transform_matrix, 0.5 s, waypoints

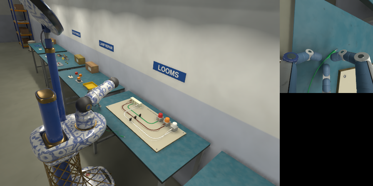R 383 452 27, 41 35 -84, 88 -39 27, 23, tips 0 -20 133, 16 9 132, -17 10 132. Base. Camera -325 -1015 1022, 59 66 -46, 77 -64 6
matrix: 0.235 0.880 0.412 0.383 0.850 -0.392 0.351 0.452 0.471 0.268 -0.841 0.027; gripper: 0.023; thumb: 0.000 -0.020 0.133; index: 0.016 0.009 0.132; middle: -0.017 0.010 0.132
base: 0.000 0.000 0.000

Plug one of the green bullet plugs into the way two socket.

matrix: 0.254 0.872 0.420 0.409 0.845 -0.411 0.342 0.454 0.470 0.268 -0.841 0.011; gripper: 0.024; middle: -0.018 0.010 0.133
base: 0.001 0.000 -0.001
